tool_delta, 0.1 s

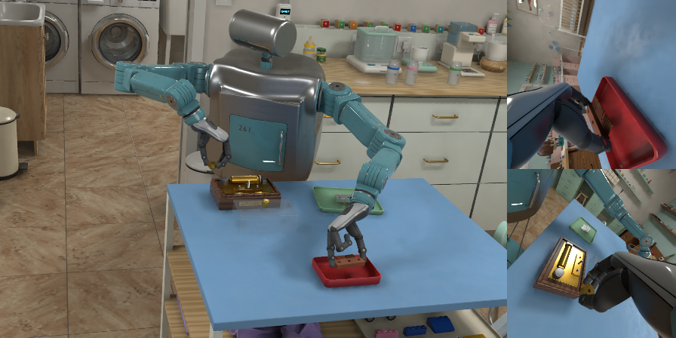R -47 741 1773, 0 100 0, 100 0 -7, 19, tips 15 28 124, 24 61 125, 6 63 125. L 314 829 1435, 23 82 -52, 91 1 41, 50, tips 15 -4 125, 16 -93 127, 7 -45 63. Base. Camera 1680, 4 39 92, 100 -9 0

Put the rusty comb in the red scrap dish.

R500500500500500500485t500511497i499496499m501494498 L513503513497500497485t501476499i501521502m500500500 B500500500
